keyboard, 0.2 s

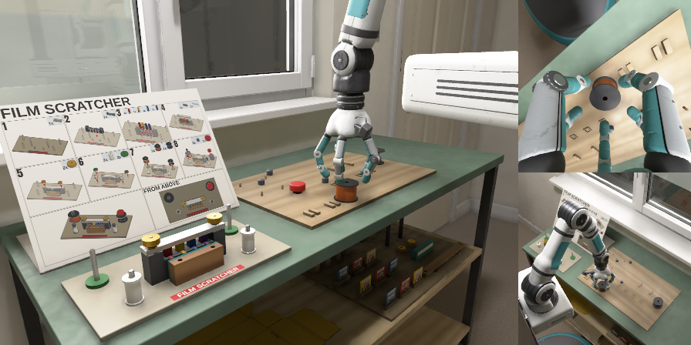R 197 270 856, 0 100 0, -67 0 74, 78, tips 0 -47 147, 45 -14 147, 28 38 146, -28 38 147, -44 -15 146. Base. Camera 1103, -1 29 96, 100 2 0

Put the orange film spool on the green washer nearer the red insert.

> s1
